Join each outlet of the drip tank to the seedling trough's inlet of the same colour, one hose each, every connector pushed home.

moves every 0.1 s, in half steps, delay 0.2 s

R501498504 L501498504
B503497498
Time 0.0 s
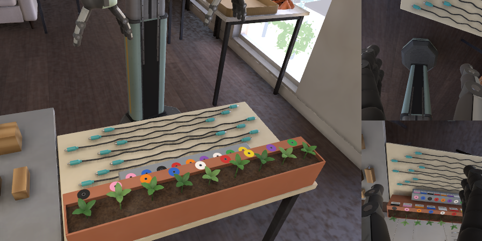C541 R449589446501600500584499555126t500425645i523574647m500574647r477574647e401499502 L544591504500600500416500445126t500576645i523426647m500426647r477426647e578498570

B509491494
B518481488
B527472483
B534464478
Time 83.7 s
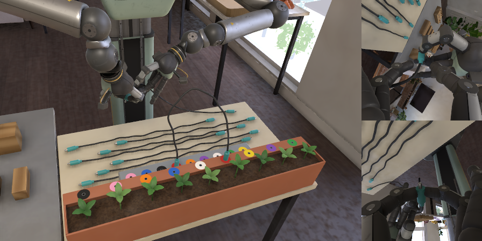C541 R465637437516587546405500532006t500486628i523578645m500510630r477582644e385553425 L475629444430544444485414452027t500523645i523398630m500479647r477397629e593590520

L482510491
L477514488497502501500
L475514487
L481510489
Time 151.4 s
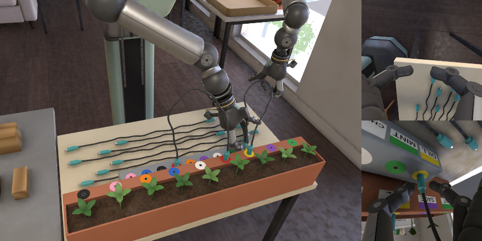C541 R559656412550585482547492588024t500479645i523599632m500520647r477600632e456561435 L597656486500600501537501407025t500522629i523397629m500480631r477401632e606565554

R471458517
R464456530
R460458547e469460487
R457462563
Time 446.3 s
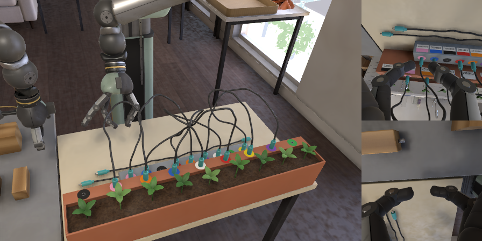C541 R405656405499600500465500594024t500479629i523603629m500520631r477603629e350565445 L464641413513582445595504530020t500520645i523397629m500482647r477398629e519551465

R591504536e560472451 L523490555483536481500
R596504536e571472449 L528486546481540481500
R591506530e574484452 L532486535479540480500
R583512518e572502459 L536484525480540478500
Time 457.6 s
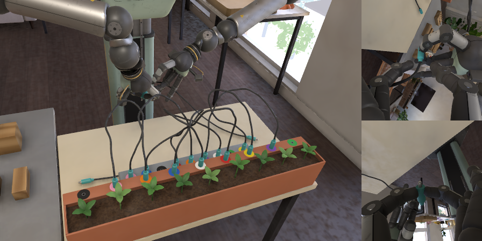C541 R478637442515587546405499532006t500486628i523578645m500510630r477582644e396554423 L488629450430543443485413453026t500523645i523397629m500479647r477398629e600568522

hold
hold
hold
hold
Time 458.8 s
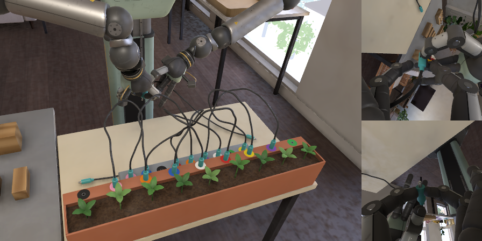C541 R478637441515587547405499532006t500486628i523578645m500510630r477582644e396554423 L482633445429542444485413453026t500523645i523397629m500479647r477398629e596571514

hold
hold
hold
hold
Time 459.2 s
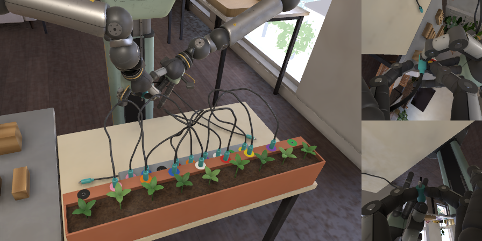C541 R478637442515587547405499532006t500486628i523578645m500510630r477582644e396555423 L481634445429542444485413453026t500523645i523397629m500479647r477398629e596572513

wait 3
Lt500497500m500503500
L499498502t500496500m500505500
hold
Lt500496500m500505500
Lt500496500m500505500
Lt500496500m500505500
Lt500496500m500505500
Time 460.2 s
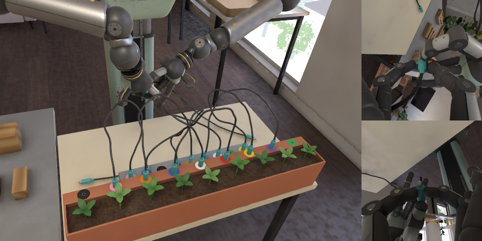C541 R478637442515587547405499532006t500486628i523578645m500510630r477582644e396555423 L481634445429542444485413453018t500519645i523397629m500483647r477398629e596572513

Lt500496500m500505500
Lt500498499m500505498
Lt500491497i500504504m500515494r500504504
Lt500485494i500506505m500523489r500506505
Lt500484493i500506505m500525487r500506505
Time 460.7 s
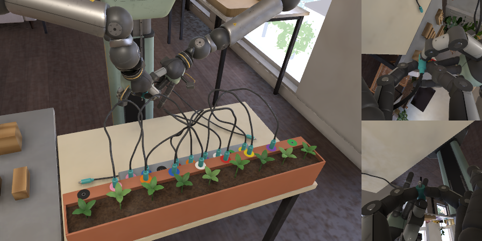C541 R478637442515587547405499532006t500486628i523578645m500510630r477582644e396555423 L481634445429542444485413453010t500516645i523397629m500488647r477398629e596572513

Li500506505r500506505
Li500506505r500506505
Li500507505r500507505
Li500507505r500507505
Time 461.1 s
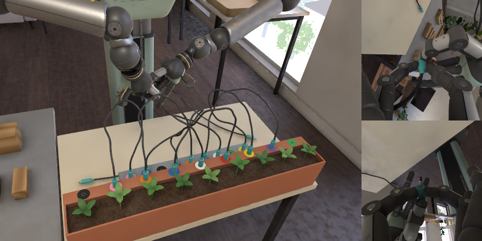C541 R478637442515587547405499532006t500486628i523578645m500510630r477582644e396555423 L481634445429542444485413453008t500515644i523404635m500489647r477405635e596572513

hold
Rt500509495m500484491r500499500 Lt500477489i500504502m500534479r500504502
Rt500499500m500499500r500499500 Lt500472484m500541471r500502501
Rm500500501r500501500 Lt500471484i500503502m500542470r500502501
Rm500501500r500501500 Li500505503r500504502
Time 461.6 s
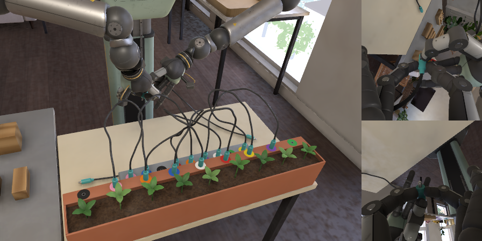C541 R478637442515587547405499532006t500486628i523578645m500510631r477581644e396555423 L481634445429542444485413453007t500514644i523413641m500489646r477413641e596572513

Rt500500499 Lt500472484
Rt500499499m500501499 Li500502501r500504502
Rt500495500i500502499m500505499r500501499 Li500501500r500504502
Rt500491500i500512494m500510499r500510494
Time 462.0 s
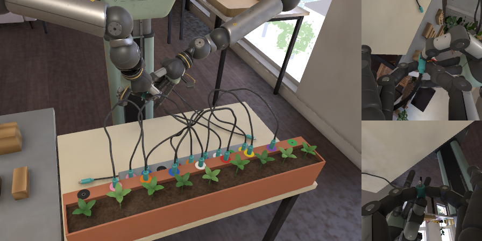C541 R478636442515587547405499532010t500484629i523578645m500512631r477582644e396555423 L481634445429542444485413453006t500513644i523416643m500489646r477416642e596572513

Ri500517491r500515490 Li500502501r500504502
Rt500496500i500516490m500505500r500516489 Li500503501
Rt500500501i500512491r500510493
Ri500508493m500499500r500507494
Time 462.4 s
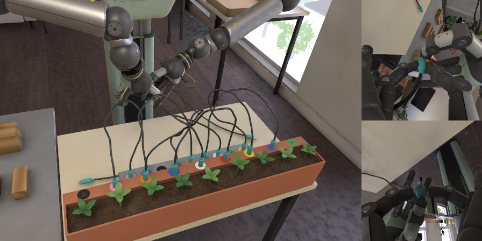C541 R478637442515587547405499532024t500478628i523588640m500519630r477590639e396555423 L481634445429542444485413453006t500513644i523418643m500489646r477419644e596572513

Ri500509492r500504496 Li500502501m500542469r500501500
Rt500501500r500504497
Ri500507494
R497498501i500504496
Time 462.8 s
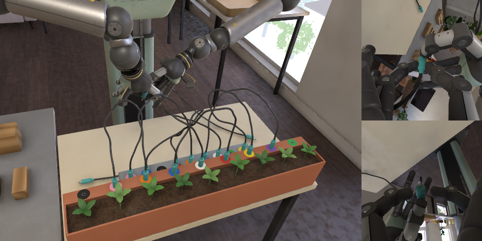C541 R478637442515587547405499532025t500477629i523597634m500520630r477599633e396555423 L481634445429542444485413453006t500513644i523421644m500489646r477421645e596572513

R498494495i500504496
R494490487i500501499
R485486478e496480501 L499498504
R471482469e490464505 L500496506
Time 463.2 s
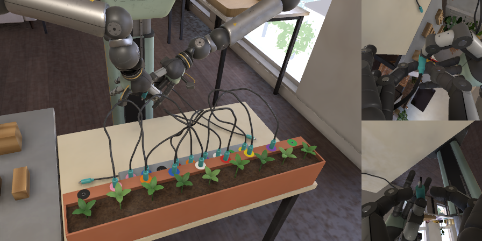C541 R477636441515587547405499532024t500478629i523602630m500520630r477603629e396554423 L481634445429542444485413453006t500513644i523422645m500489646r477422645e596572513

R454474461e476462508 L509492510502496501500
R436472458e466462513 L524488515506492502500
R427468455500506500500e455458518 L545480516515484505500
R429472460500514500500e444472521 L567476513523474506500
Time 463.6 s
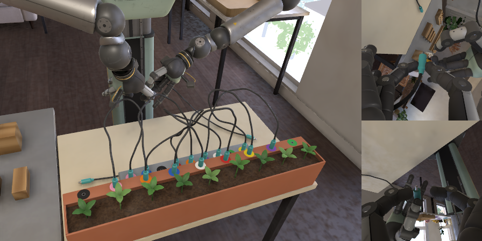C541 R470632433515587547405499532024t500478629i523603629m500520630r477603629e390546425 L482633446430543443486413452006t500513644i523422645m500489646r477422645e598570516

R436476465500526500500 L585474513531466509500
R451484470499538502500 L589472512533464509500
R459486471499546502500 L593470512535462510500
R462488474500548500500 L594472510535462510500
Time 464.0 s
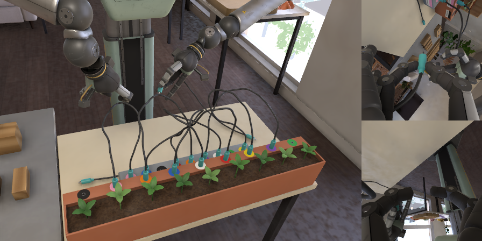C541 R456626424522587544411500546024t500478629i523603629m500520630r477603629e375543430 L498628449439550438503424436006t500513644i523422645m500489646r477422645e604562532

R464488475500550500500 L594472510535462510500
R465488473500552500500 L597472509537462509500
R467486474498550499500 L595476506535464508500e500468547
R466488475498550499500 L602480500533464509500e497474539
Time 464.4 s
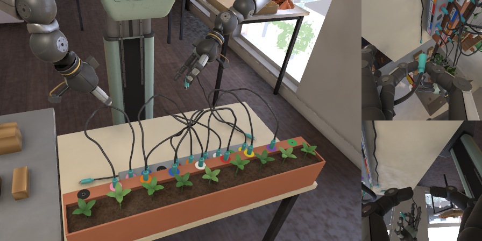C541 R449624418535587535430499572024t500478629i523603629m500520630r477603629e364546435 L516623451451559436527441424006t500513644i523422645m500489646r477422645e606557546

R466488475500550500500 L604486494531466509500
R466488475500550500500 L608490489530468506500
R467484474498550499500 L608490487530470506500
R466488475500550500500 L608492487529470508500
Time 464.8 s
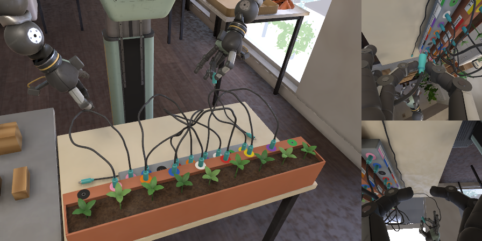C541 R442622412545587519462499593024t500478629i523603629m500520630r477603629e351550444 L538619452462571441551463423006t500513644i523422645m500489646r477422645e606552557

R466488475500550500500 L608492487527470507500
R468488476500550500500 L606492487527470507500e500480477
R468486476498550499500 L602492481527470507500e499474461
R470488477497546501500 L593494471523474506500e497472448
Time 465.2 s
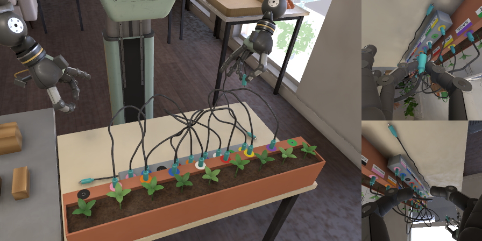C541 R435619405549587501500499600024t500478629i523603629m500520630r477603629e343553452 L562618450469580449570483431006t500513644i523422645m500489646r477422645e605551558

R474492482500538500500 L580496454518482504500e494474432
R483492488500528500500 L563498429510488501500e489472416
R488496492500516500500 L548502411504494499500
L541502402
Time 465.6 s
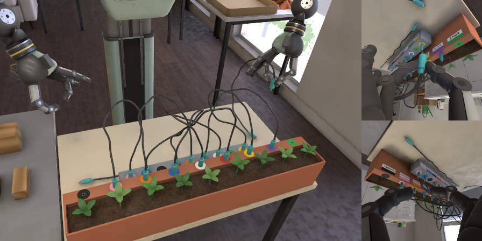C541 R429617399547587485533499594024t500478629i523603629m500520630r477603629e338553458 L583616443473587458582498443006t500513644i523422645m500489646r477422645e605545548

L537504401
L534506404
L525520422
L512542449
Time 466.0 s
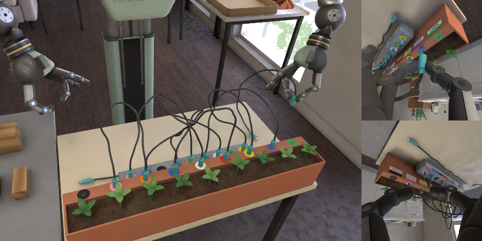C541 R427617398545587481540499592024t500478629i523603629m500520630r477603629e338554459 L594618420474588460584500445006t500513644i523422645m500489646r477422645e599542521

L501560479
R501496504 L496572501
L496562511
L497544514
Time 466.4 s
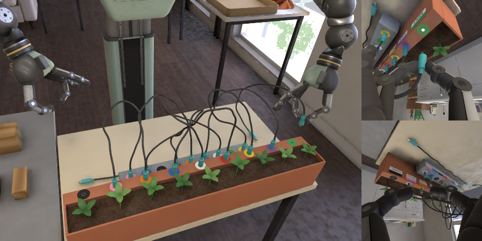C541 R427617398545587481540499592024t500478629i523603629m500520630r477603629e338554459 L597626410474588460583499445006t500513644i523422645m500489646r477422645e596546512

L497524509
hold
hold
hold
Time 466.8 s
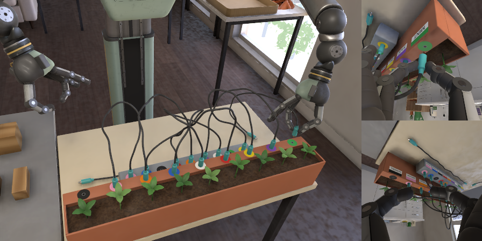C541 R427617398545587481540499592024t500478629i523603629m500520630r477603629e338554459 L596637412475588459584499445006t500513644i523422645m500489646r477422645e597551513

hold
hold
R501498503
hold
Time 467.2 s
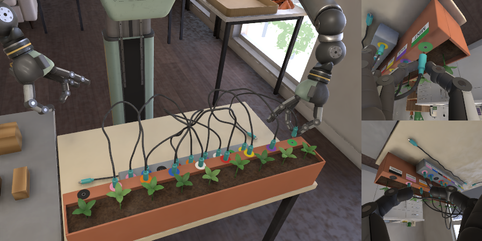C541 R427617398545587481540499592024t500478629i523603629m500520630r477603629e338554459 L596637412475588459584499445006t500513644i523422645m500489646r477422645e597551513

R501498504
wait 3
L501500503501500503500
L503504499502500507500
L503508497501500509500
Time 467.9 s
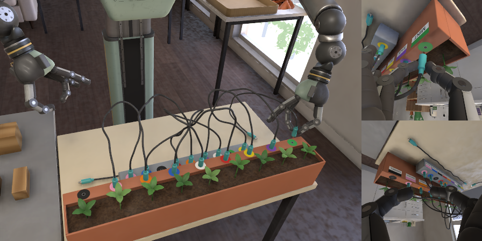C541 R427617398545587481540499592024t500478629i523603629m500520630r477603629e338554459 L596637412475588459584499445006t500513644i523422645m500489646r477422645e597551513

L504508495500500511500
L503508497500500511500
L503508499499500508500
L503506499500500506500
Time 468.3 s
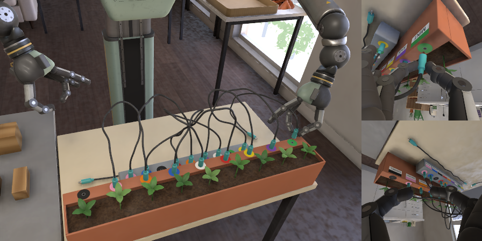C541 R427617398545587481540499592024t500478629i523603629m500520630r477603629e338554459 L597639411468586460584506445006t500513644i523422645m500489646r477422645e595554510

L502508501
L499508502
L499508502
L499506502
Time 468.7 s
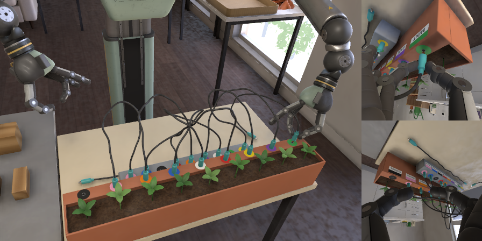C541 R427617398545587481540499592024t500478629i523603629m500520630r477603629e338554459 L597641410465585460583509445006t500513644i523422645m500489646r477422645e595555508

L499508504
L499510502
hold
hold
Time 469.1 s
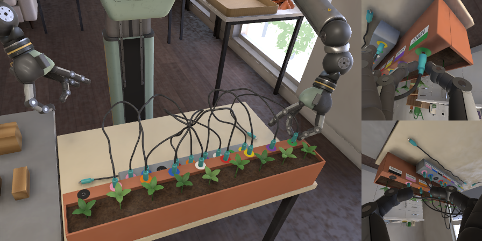C541 R427617398545587481540499592024t500478629i523603629m500520630r477603629e338554459 L597642410465585460583508445006t500513644i523422645m500489646r477422645e594556508

hold
L499508504
L501514504
L501518504
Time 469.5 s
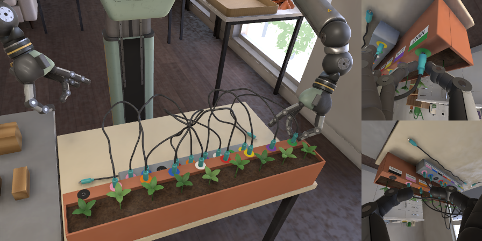C541 R427617398545587481540499592024t500478629i523603629m500520630r477603629e338554459 L597642410465585460583508445006t500513644i523422645m500489646r477422645e594556508

L501520504
L499522504
L499522504
L501518504
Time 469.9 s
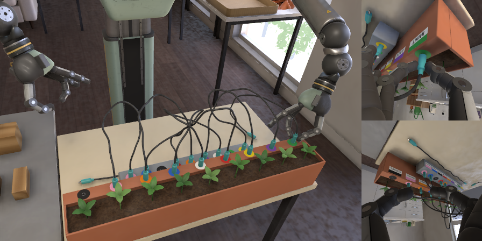C541 R427617399546587481540499592024t500478629i523603629m500520630r477603629e338553459 L597643410465585460583508445006t500513643i523422645m500488646r477422645e594557508

R502498501 L501520504
L501522504
hold
hold
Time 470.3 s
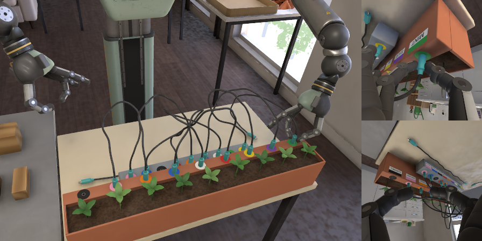C541 R427617398546587481540499592024t500478629i523603629m500520630r477603629e338553459 L597644410465584459583508445006t500512643i523422645m500488646r477422645e594558508

L501508503502500501500t500476487i500498499m500541473r500499500
L501512504t500487494i500489494m500526486r500490495
L501510504t500502500i500486492m500504497r500483490
L500502506t500509502i500483489m500494500r500482488
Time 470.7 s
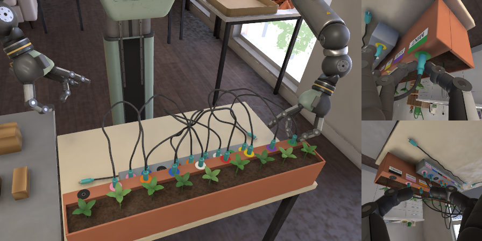C541 R427617398545587481540499592024t500478629i523603629m500520630r477603629e338553458 L597644410465584460583509445006t500512643i523421645m500488646r477421645e594558507

L500498506t500510502i500485489m500493500r500485489
L501492504t500509502i500488491m500493501r500490492
L502486505t500504501i500493495m500496501r500494495
L504484508t500501500i500496497m500499500
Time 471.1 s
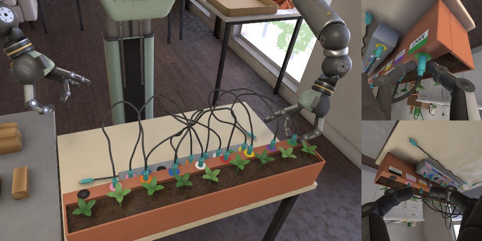C541 R428617398545587482540499592024t500478629i523603629m500520630r477603629e338554459 L597644410465585460583509445019t500519644i523403633m500482646r477402633e594558508

L508478513t500499500
L510468519m500501500
L511456523501502503500i500499499
L506448525504506506500
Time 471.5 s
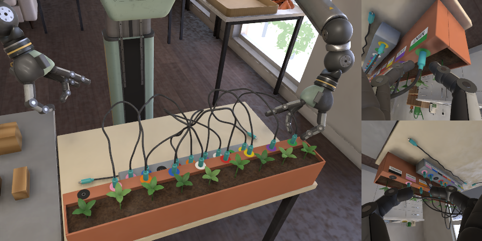C541 R427617398545587481540499592024t500478629i523603629m500520630r477603629e338554459 L599639413465585460583509445023t500521645i523399631m500481647r477398629e596555511

L495444526509510512500
L486442527511512517500
L481444525511512517500
L479450524511512517500
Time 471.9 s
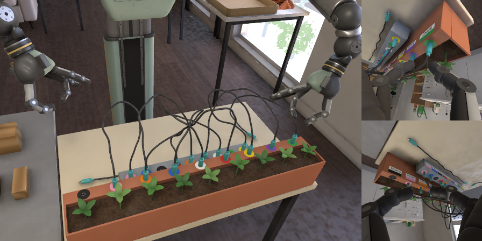C541 R428616398545587481540499592024t500478629i523603629m500520630r477603629e338554459 L599629417458584465579516441022t500521645i523399631m500481647r477398629e596550511

L483460519508510513500
L489474513505508510500
L495488509
hold
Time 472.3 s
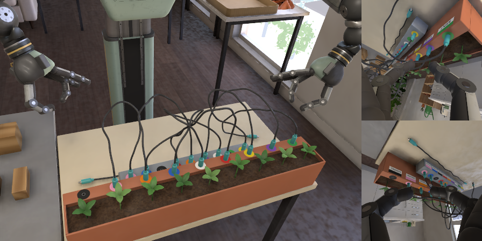C541 R427617398545587481540499592024t500478629i523603629m500520630r477603629e338554459 L595619422445580475572529437022t500521645i523399631m500481647r477398629e592544506

hold
hold
hold
hold
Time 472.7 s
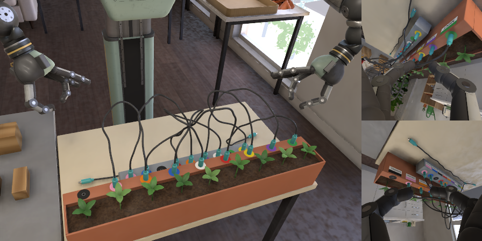C541 R427617398545587481540499592024t500478629i523603629m500520630r477603629e338554459 L595618422445580476571530436022t500521645i523399631m500481647r477398629e592543506

hold
hold
L493496519
L490492539
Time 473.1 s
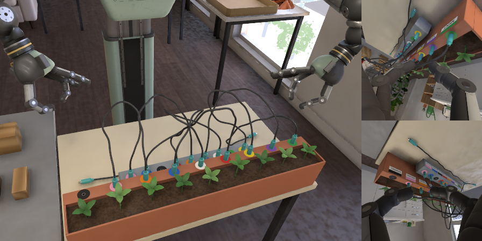C541 R427617398545587481540499592024t500478629i523603629m500520630r477603629e338554459 L594618422445580476571530436022t500521645i523399631m500481647r477398629e591543506

L487488567
L479486590502500501500
L477482602
L475482606e531498611
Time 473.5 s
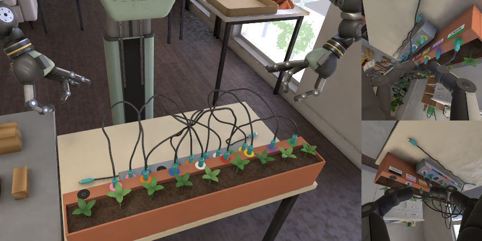C541 R428617398545587482540499592024t500478629i523603629m500520630r477603629e338554459 L591616435445580476571530437022t500521645i523399631m500481647r477398629e600543523

L474482603e522504605
L476484593
L484490571
L487492548
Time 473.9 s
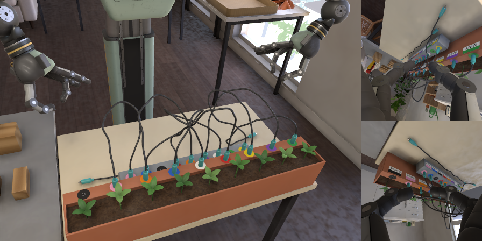C541 R428616398545587481540499592024t500478629i523603629m500520630r477603629e338553459 L586613454445580475572530437022t500521645i523399631m500481647r477398629e604544542

L494496523
L497498508
hold
hold
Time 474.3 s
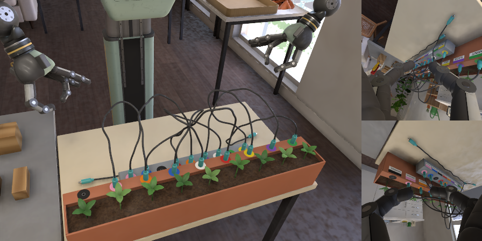C541 R428617398545587481540499592024t500478629i523603629m500520630r477603629e338553459 L584612462445580476571530437022t500521645i523399631m500481647r477398629e605546553

hold
Lt500508503m500492502
Lt500525506m500474505
Lt500541504m500456503
Lt500546499m500454498
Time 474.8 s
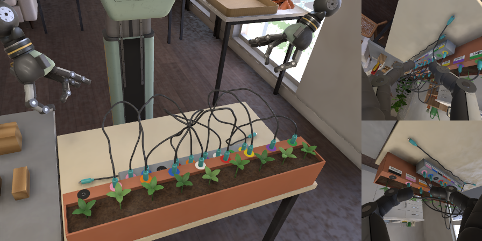C541 R428617398545587481540499592024t500478629i523603629m500520630r477603629e338553459 L584612462444580476571531437024t500522645i523399631m500480647r477398629e605546553

Lt500535495m500467495
Lt500521494
Lt500511496
hold
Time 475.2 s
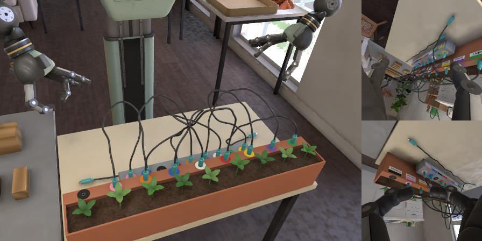C541 R428617398545587481540499592024t500478629i523603629m500520630r477603629e338553459 L584612462444580476571531437114t500564649i523399631m500433649r477398629e605546553

Rm500500501
Rt500494506m500506506
Rt500480515m500523515
Rt500459518m500542517
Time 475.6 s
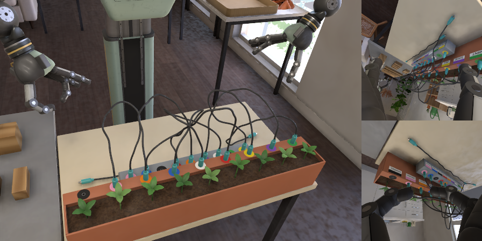C541 R428617398545587481540499592024t500478629i523603629m500520631r477603629e338553459 L584612462444580476571531437126t500575645i523399631m500426647r477398629e605546553

Rt500457512m500547510
Rt500464503m500533502
Rt500479498m500516498
Rt500489497
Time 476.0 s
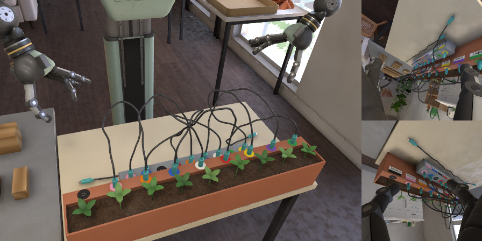C541 R428617398545587481540499592094t500446647i523603629m500558649r477603629e338553459 L584612462444580476571531437126t500576645i523399631m500426647r477398629e605546553

hold
R501498503500502500500t500500499m500499499 Lt500498500m500501500
R508496507503506499500t500504500m500496500 L497504503499502497500t500495500m500505500
R521492514510510497500t500508500m500492500 L496508505499502496500t500492500m500508500
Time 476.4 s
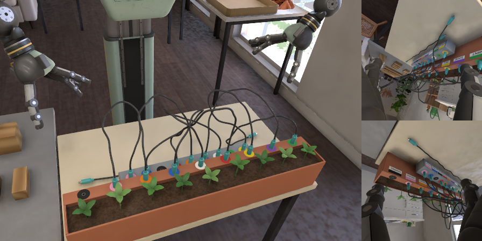C541 R428617398545587481540499592126t500426645i523603629m500573647r477603629e338553459 L584612462444580476571531437126t500576645i523399631m500426647r477398629e605546553

R538486520517520495500t500510500m500490500 L494516506503502492500t500490499m500510499
R554482527524528493500t500510500m500489500 L492524506503504491500t500490499m500510499
R563480533529532491500t500509499m500490499 L487532506503508486500t500491499m500510499
R570478537531534490500t500507499m500490499 L486540510503510484500t500493500m500510500
